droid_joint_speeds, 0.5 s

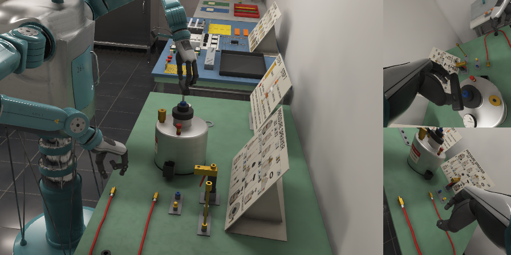R joints 83 100 -109 134 56 -29 17, 328 -342 179, 0 0 -100, 87 50 0, 20, tips 15 22 124, 15 72 126, 6 43 74. L joints 126 27 -120 106 95 -35 27, 489 31 344, 0 0 -100, -62 78 0, 40, tips 15 -19 124, 24 -74 125, 6 -75 125. Torso joints 323. Base. Camera 604 -1276 868, -5 88 -48, 99 10 6

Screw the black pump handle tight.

[0.00, 0.01, 0.00, 0.00, 0.00, 0.00, 0.00, 0.79, 0.000, 0.000, 0.000, 0.000, 0.000, 0.000, 0.000, 0.000, 0.000, 0.01, -0.36, 0.16, 0.13, -0.67, -1.07, 2.29, 0.58, 0.000, 0.000, 0.000, 0.000, 0.000, 0.000, 0.000, 0.000, 0.000, -0.001, 0.000, 0.000, 0.000]
